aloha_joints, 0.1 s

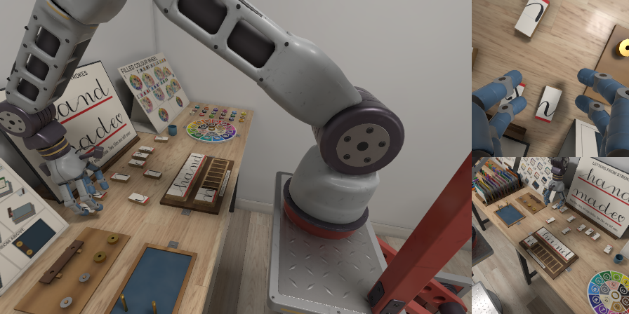R joints -4 54 88 -8 54 -106, 811 8 54, -27 -13 -95, -42 91 0, 64, tips 18 -40 147, 18 40 147, -18 39 147, -18 -39 147. Torso joints 472. Base. Camera 399 419 521, 10 -84 -54, -98 -18 9
[-0.062, 0.950, 1.531, -0.134, 0.951, -1.848, 0.50, 0.018, -0.040, 0.147, 0.018, 0.040, 0.147, -0.018, 0.039, 0.147, -0.018, -0.039, 0.147, 0.472, 0.000, 0.000, 0.000]

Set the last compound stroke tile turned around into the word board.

[-0.104, 0.953, 1.526, -0.268, 0.956, -2.052, 0.52, 0.018, -0.041, 0.147, 0.018, 0.040, 0.147, -0.018, 0.041, 0.147, -0.018, -0.039, 0.147, 0.472, 0.000, 0.000, 0.000]
